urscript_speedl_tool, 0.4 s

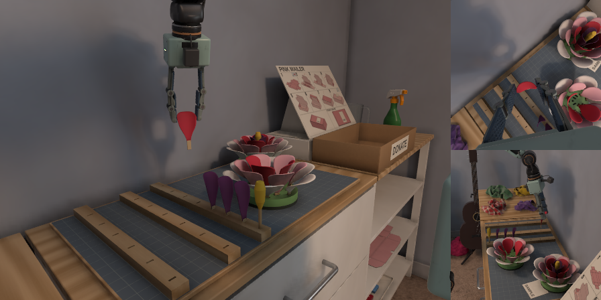R -102 84 736, -11 95 28, 94 0 35, 50. Base. Camera 1108, -1 25 97, 100 3 0

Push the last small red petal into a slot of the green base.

speedl(in_tool([-0.106, 0.240, -0.036, -0.35, 0.04, 1.08]), a=5)
rq_move(163)
set_base([0.000, 0.000, 0.000])
